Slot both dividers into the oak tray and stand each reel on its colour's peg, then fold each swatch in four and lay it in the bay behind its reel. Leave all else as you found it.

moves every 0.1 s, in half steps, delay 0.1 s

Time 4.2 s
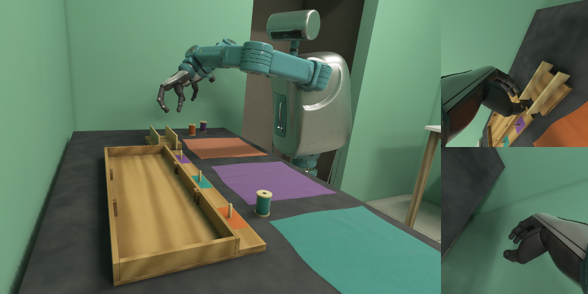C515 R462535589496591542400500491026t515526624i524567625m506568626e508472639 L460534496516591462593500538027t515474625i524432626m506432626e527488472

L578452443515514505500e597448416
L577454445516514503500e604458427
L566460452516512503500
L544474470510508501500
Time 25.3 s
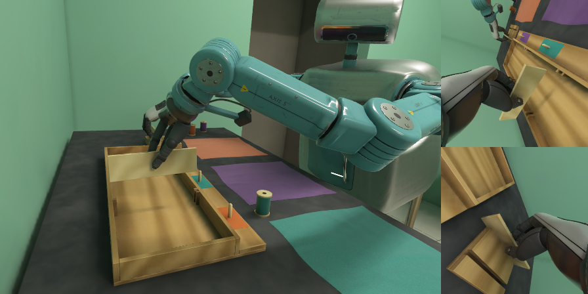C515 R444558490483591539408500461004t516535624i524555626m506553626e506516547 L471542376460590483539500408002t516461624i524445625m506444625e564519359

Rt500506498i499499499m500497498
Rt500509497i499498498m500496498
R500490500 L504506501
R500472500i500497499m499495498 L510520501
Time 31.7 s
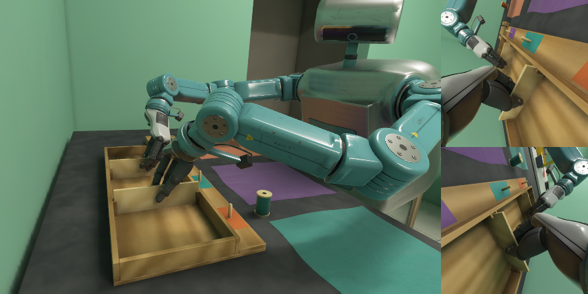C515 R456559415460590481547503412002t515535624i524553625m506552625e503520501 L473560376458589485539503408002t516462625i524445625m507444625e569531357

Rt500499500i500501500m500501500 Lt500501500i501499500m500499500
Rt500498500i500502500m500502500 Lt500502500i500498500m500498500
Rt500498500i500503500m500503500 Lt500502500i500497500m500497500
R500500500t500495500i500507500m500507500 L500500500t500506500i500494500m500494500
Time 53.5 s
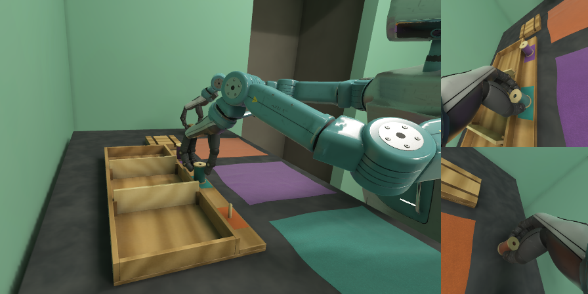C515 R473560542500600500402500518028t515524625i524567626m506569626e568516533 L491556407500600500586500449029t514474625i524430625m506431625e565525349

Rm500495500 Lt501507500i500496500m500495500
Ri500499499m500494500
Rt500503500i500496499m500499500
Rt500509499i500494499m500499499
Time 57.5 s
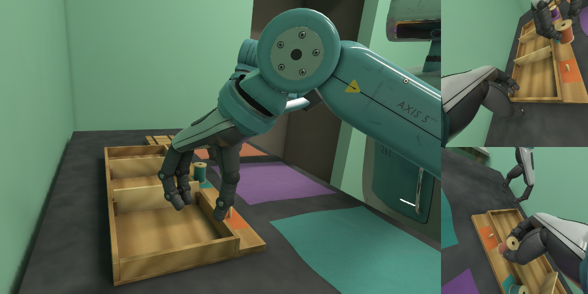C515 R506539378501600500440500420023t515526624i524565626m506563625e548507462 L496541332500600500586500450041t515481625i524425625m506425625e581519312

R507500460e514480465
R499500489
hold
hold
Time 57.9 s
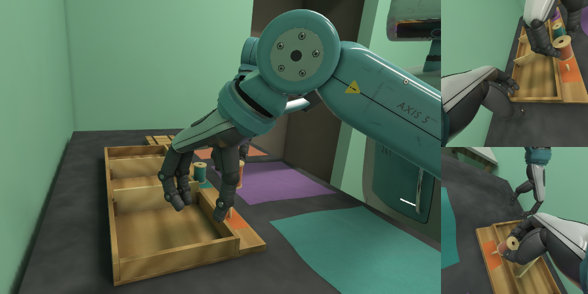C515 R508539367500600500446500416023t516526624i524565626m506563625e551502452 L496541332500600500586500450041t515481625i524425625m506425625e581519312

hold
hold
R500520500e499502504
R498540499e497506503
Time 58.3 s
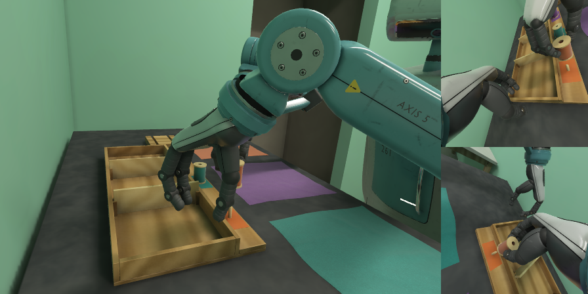C515 R508540367500600500446500416023t516526624i524565626m506563625e551502453 L496541332500600500586500450041t515481625i524425625m506425625e581519312

R498542499e497512503
R498532499e497514501
R500524500
R500520500
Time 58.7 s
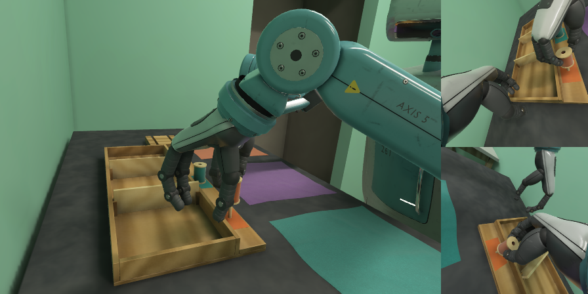C515 R508548367500600500446500416023t516526624i524565626m506563625e551505453 L496541332500600500586500450041t515481625i524425625m506425625e581519312

R500522500t501514497i498490497m500496499
R500526500
R500528500
R500526500
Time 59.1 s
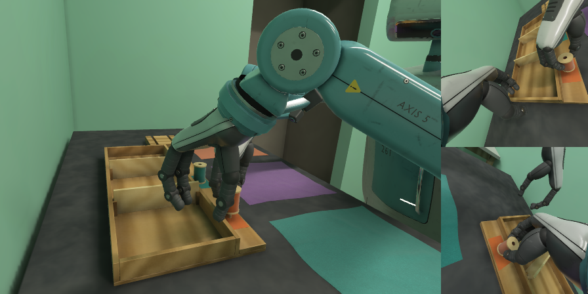C515 R508553367500600500446500416023t515526624i524564626m506563625e550507454 L496541332500600500586500450041t515481625i524425625m506425625e581519312

R500518500
hold
hold
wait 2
Rt501507499i499495499m500498499
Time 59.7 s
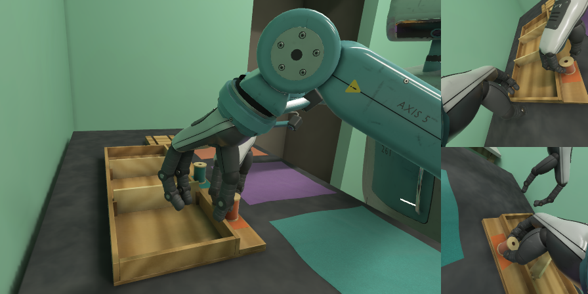C515 R508556367500600500446500416023t515526624i524564626m506563625e550509454 L496541332500600500586500450041t515481625i524425625m506425625e581519312

Rt500501500i500499500m500499500
Rt500499500i500501500m500501500
Rt500499500i500502500m500502500
Rt500498500i500502500m500503500
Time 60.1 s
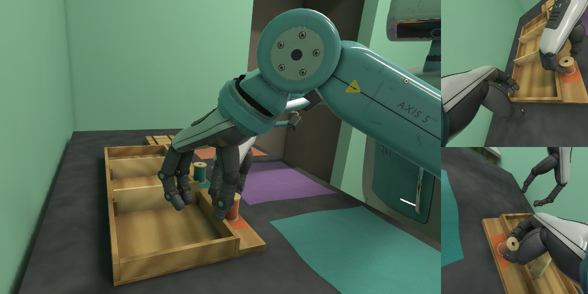C515 R508556367500600500446500416026t514524625i524566626m506564626e550509454 L496541332500600500586500450041t515481625i524425625m506425625e581519312

Rt500498500i500503500m500503500
Rt500492500i500509500m500510500
Rt501494500i500508499
Rt501497500
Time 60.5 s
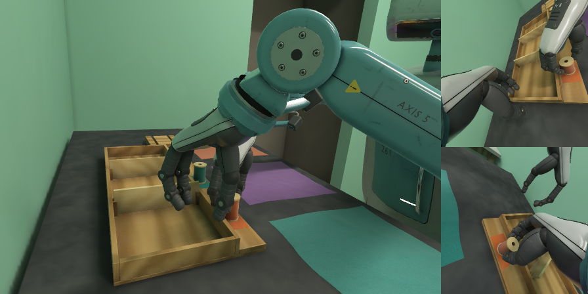C515 R508556367500600500446500416037t514519625i524572626m506571625e550509454 L496541332500600500586500450041t515481625i524425625m506425625e581519312

hold
Rt500501500
hold
R500484500
R500456500
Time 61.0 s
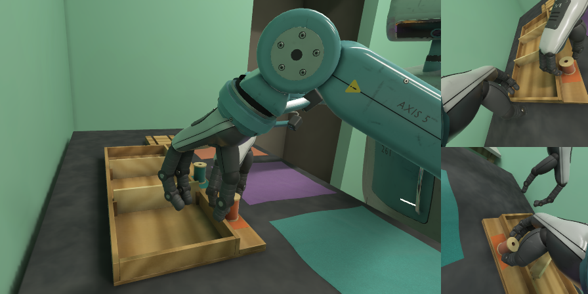C515 R508556367500600500446500416042t515518625i524575625m506575625e550509454 L496541332500600500586500450041t515481625i524425625m506425625e581519312

R500436500
R500434500
R500450500
R500476500
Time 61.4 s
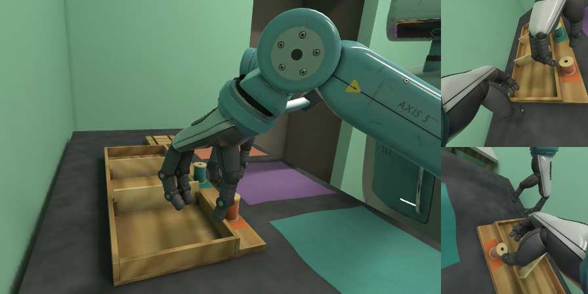C515 R508543367500600500446499416042t515518625i524576625m506575625e551504453 L496541332500600500586500450041t515481625i524425625m506425625e581519312

hold
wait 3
Lt500501500i500498500
Lt500508501i498491502m499509497
Lt500518501i496481501m499522480
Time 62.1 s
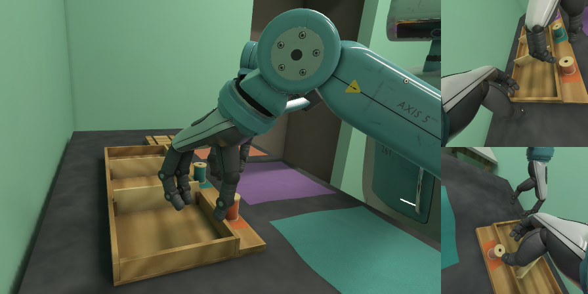C515 R508541367500600500446500416042t515518625i524576625m506575625e551502453 L496541332500600500586500450042t515482625i524424626m506425625e581519312

Lt500525499i493475498m500529461
Lt500523498i494480497m501520456
Li495488497m501509475
Lm501502491
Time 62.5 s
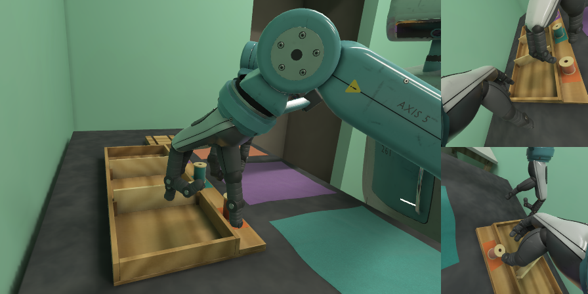C515 R508541367500600500446500416042t515518625i524576625m506575625e551502453 L496541332500600500586500450068t515509624i517396624m506456581e581519312

Lm500500496
hold
Rt500499500i499501501m500499500
Rt500493501i498509502m499490495 Lm500500499
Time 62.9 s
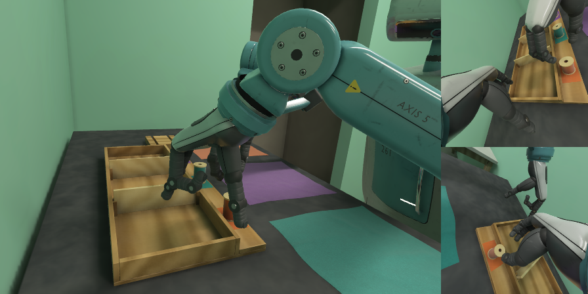C515 R508541367500600500446500416042t515518625i524576625m506575625e551502453 L496541332500600500586500450071t515512623i515395624m506456575e581519312

Rt500482501i496519501m499477480
Rt500475499i495524498m500471461
Rt500477498i494520497m501480457
Ri495512497m501493472
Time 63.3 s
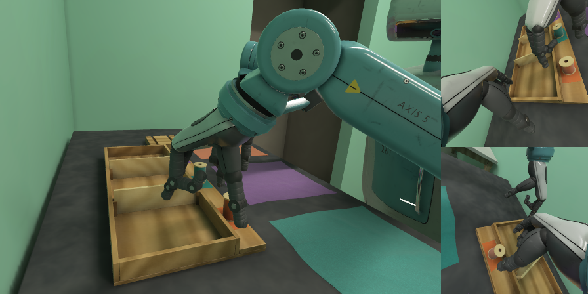C515 R508541367500600500446500416059t515498625i519598626m505547595e551502453 L496541332500600500586500450071t515512623i515395624m506456575e581519312

hold
Rm500500496
hold
Rt500502501i499497501 Lt500497501i500501500
R520502504500492500500t500511502i499488502e494494517 L506502513500508500500t500490501i500506501
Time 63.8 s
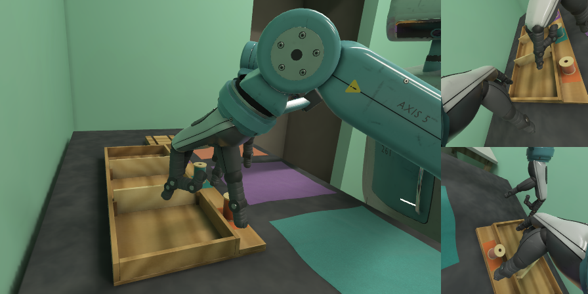C515 R508541367500600500446500416071t515488623i516606624m506544575e551502453 L496541332500600500586500450071t515512623i515395624m506456575e581519312

R553506513500482500500t500517502i500483502e486496544 L517506533500522500500t500485501i500511501
R578508519500476500500t500513500e483502558 L524508550500532500500t500487500i500510500
R592510522500470500500t500509499i500490499e484506556 L527508557500536500500t500489500i500507499
R597510524501468498500t500509500i500490500e488508551 L529508558500536500500t500488500i500508499
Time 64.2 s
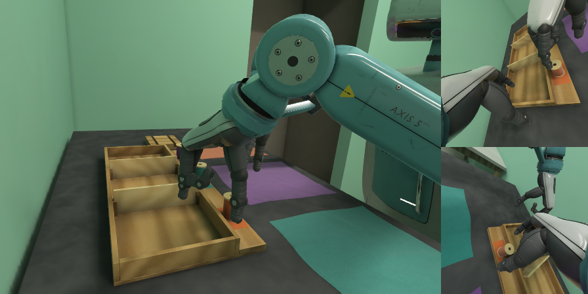C515 R518542369499600500455499411048t515503625i515590626m506544574e549502460 L499542339499600500579500438051t515498624i515408626m506456575e581521312

R599510524501468498500t500502500i500494500e491508546 L529508560501536498500t500493500i500511500
R599510524501466498500t500507500e494508536 L529508560501538498500t500495500i500511500
R600512522501466498500t500501500i500498500 L529510560500538500500t500497500i500505500
R598512522501468498500t500503500i500496500 L529510558500538500500t500497500i500503500
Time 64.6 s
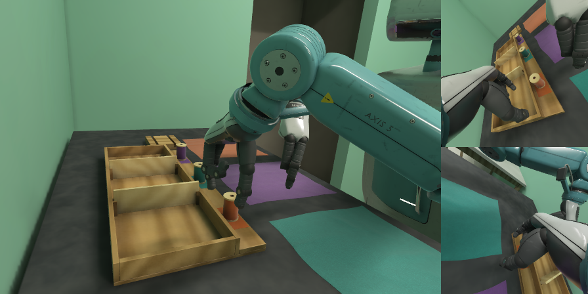C515 R539544374499600499478499402038t515510625i515582626m506544574e547503470 L505544351500600500559500419035t515488624i515420626m506456575e580523314

R598510522501468498500t500503500 L529508560501538498500t500497500
R592508522501468498500t500504500 L529508560501536498500t501500500i500502500
R584508519501472498500t500504500e499502508 L529510558500536500500t500495499i500507499m500500498
R557506512503480499500i500495500 L528510556500536500500t500499500i500502500m500500499
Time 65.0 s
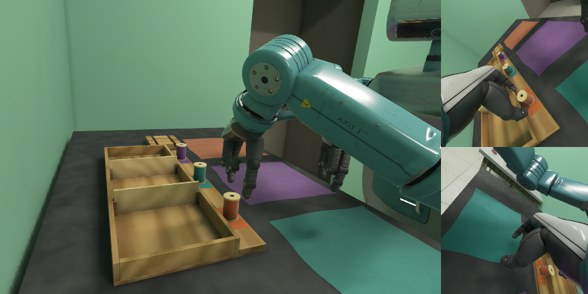C515 R560547379499600499502499400032t515514625i515578626m506544574e546506474 L511546364500600500534500406031t515485624i515423626m506456575e577526318

R525502506t501508499i501490499m500500497 L525508552500532500500i500498500
R504502501500498500500t500501500i500501500m500500501 L518506535501522498500m500500501
Rt500499500i500504500m500500501 L508502515501510498500i500498500
hold
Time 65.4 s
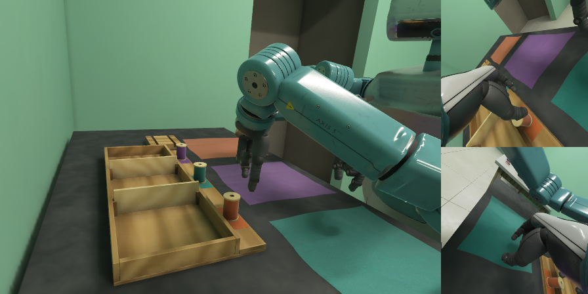C515 R567548381499600500511500401023t515519624i516572625m506544573e546506474 L517547375499600500512500401029t515484624i515423625m506456574e575527323

L500500500
hold
B499499506
B495498520
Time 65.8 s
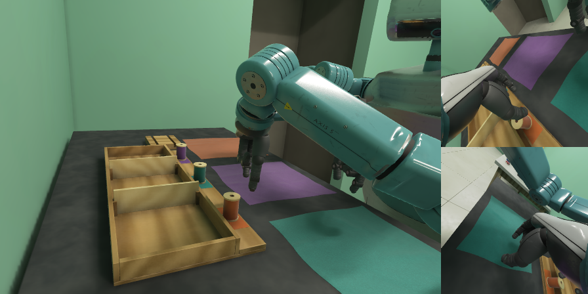C515 R567548380500600500511500401029t515516624i515577625m506544574e546506474 L517547375500600500511500401030t515484624i515423625m506456574e575527323

B489496538
B485494551
B483494558
B484494557
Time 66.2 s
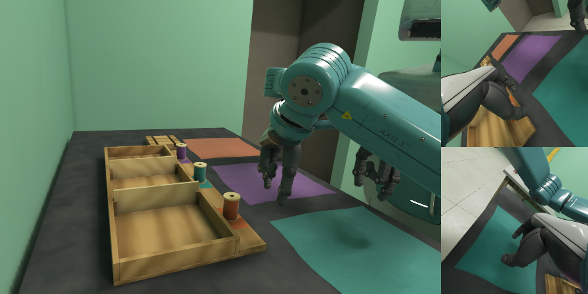C515 R578548372500600500523500403029t515516624i515577625m506544574e545506464 L529547360500600500523500403030t515484624i515423625m506456574e589527317

R500500500 B487495549
B491496534
B496498516
hold
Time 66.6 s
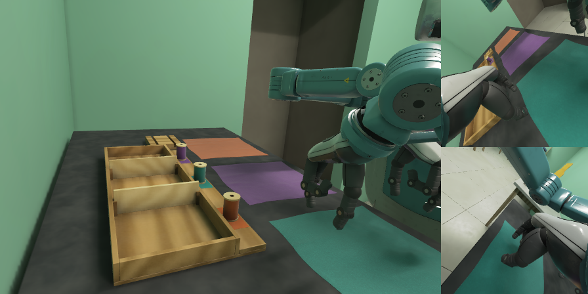C515 R591548364499600500536500407029t515516624i515577625m506544574e546506450 L544547346500600500536500407030t515484624i515423625m506456574e612527311

hold
hold
hold
hold
R503522499 L502522501
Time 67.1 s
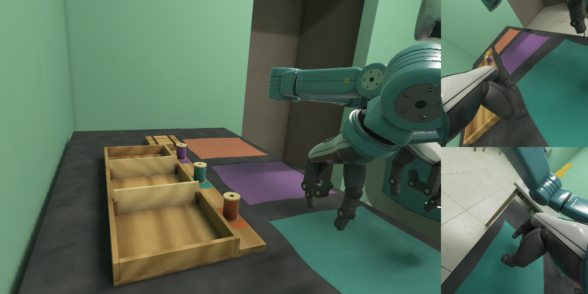C515 R591548364500600500536500407029t515516624i515577625m506544574e546506449 L543547346500600500536500407030t515484624i515423625m506456574e612527311

R503544499 L504544499
R505558497 L507558498
R505558497 L507560498
R504552499 L506552500
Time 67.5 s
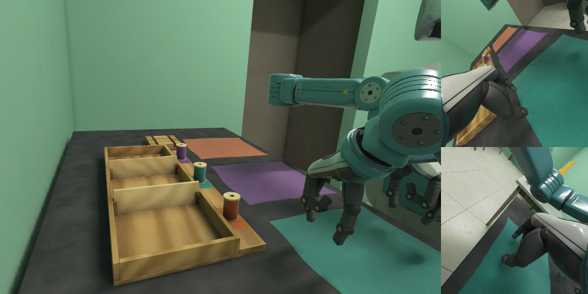C515 R591555364500600500536500407029t515516624i515577625m506544574e546510449 L544555346500600500536500407030t515484624i515423625m506456574e615532310

R503540499 L504540501
R502530501 L502530501
R500522500 L500522500
R500512500 L500512500
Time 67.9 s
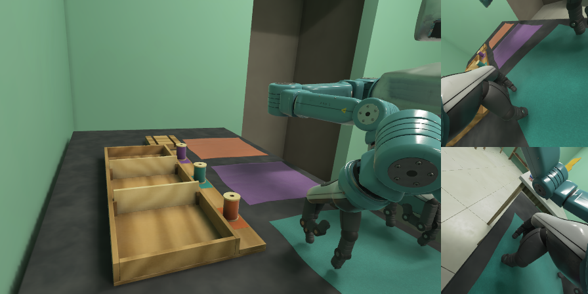C515 R592565364500600500536500407029t515516624i515577625m506544574e547516449 L545565346500600500536500407030t515484624i515423625m506456574e617537310

hold
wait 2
Rt500504500i500498500 L501506498t500497500i500502500
Rt500506500i500495500 Lt500494500i500505500
hold
